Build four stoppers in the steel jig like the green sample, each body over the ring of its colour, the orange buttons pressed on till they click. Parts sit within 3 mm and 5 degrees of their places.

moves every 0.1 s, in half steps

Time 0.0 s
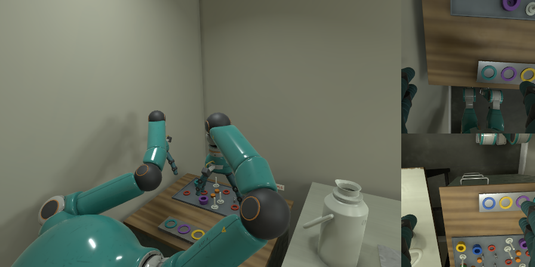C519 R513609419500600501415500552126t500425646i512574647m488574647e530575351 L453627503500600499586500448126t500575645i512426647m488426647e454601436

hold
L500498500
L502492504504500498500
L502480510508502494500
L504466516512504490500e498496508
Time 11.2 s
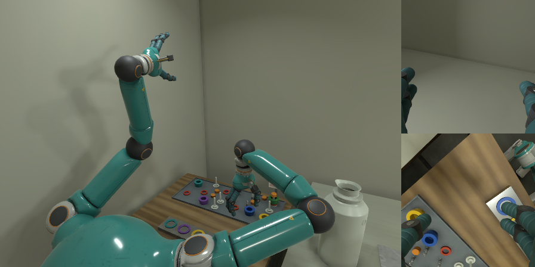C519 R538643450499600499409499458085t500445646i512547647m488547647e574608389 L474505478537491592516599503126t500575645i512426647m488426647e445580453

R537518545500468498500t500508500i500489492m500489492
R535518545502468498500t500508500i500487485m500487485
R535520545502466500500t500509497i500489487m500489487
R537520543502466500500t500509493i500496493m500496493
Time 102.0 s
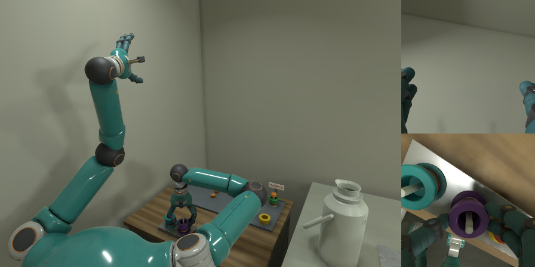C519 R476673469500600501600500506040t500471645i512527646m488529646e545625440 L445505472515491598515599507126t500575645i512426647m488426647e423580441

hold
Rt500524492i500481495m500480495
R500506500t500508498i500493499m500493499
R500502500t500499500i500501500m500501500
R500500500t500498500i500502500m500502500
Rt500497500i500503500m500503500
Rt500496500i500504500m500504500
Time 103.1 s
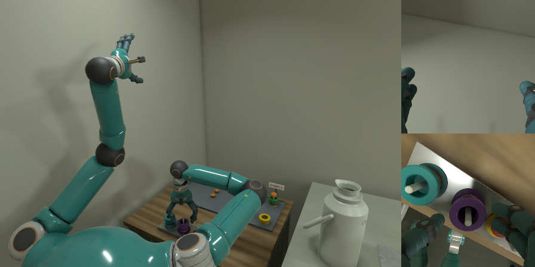C519 R477667469500600500600500506058t500462645i512537646m488537647e544622440 L445505473515491599515599507126t500575645i512426647m488426647e423580441

R547440519500496500500
R575462528500494500500e533478465
R593486535500494500500e543490455
R601502539500494500500e539502455
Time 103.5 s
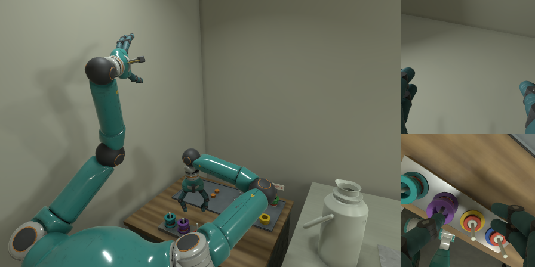C519 R491659475499600500600501510057t500462646i512537646m488537647e551618433 L445505473515491599515599507126t500575645i512426647m488426647e423580441

R601510539500494498500e535506459
R603512539500494498500
R601516537
R601518539502494500500
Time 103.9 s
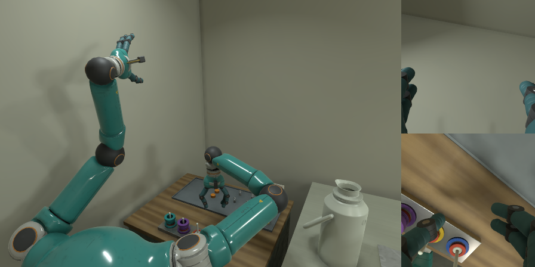C519 R513661483499600499599501513057t500462646i512537646m488536647e558620425 L445505473515491598515599507126t500575645i512426647m488426647e423580441

R601520539502494500500
R601520539500494498500
R599522537500494498500
R593526535500494498500
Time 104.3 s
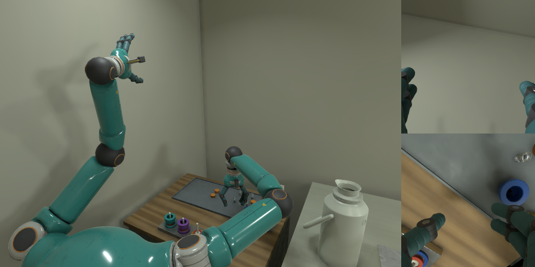C519 R535666491499600499598501518057t500462646i512537646m488536647e560622422 L445505473515491599515599507126t500575645i512426647m488426647e423580441

R587526533502494498500
R567526526502494500500
R547522519
R524512509500498498500
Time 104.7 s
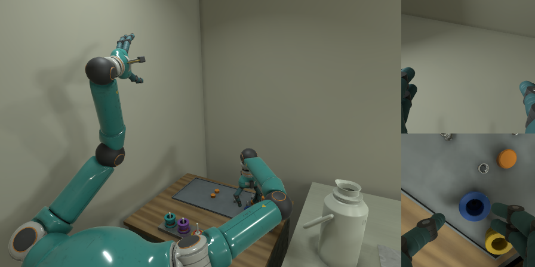C519 R550671496499600500598501521057t500462646i512537646m488536647e560624423 L445505473515491599515599507126t500575645i512426647m488426647e423580441

hold
hold
hold
hold
hold
